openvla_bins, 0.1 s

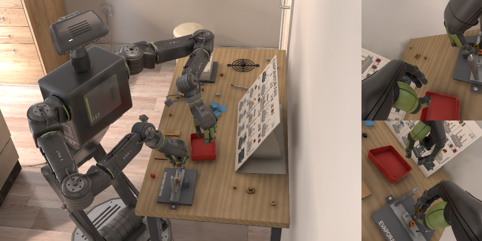R -14 153 1702, 7 76 65, 96 -23 16, 3, tips 15 37 124, 24 54 125, 6 55 126, -10 43 57, -22 42 52. L 87 67 1773, 7 76 65, -60 -49 63, 24, tips 15 -28 124, 24 -66 125, 6 -67 125, -10 -41 66, -21 -39 60. Base. Camera 2193, -7 -75 -65

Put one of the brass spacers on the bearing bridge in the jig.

128 129 128 128 128 128 0 128 128 128 128 128 128 128 128 128 128 128 128 128 128 128 128 128 128 128 128 128 63 128 128 128 128 128 128 128 128 128 128 128 128 128 128 128 128 128 128
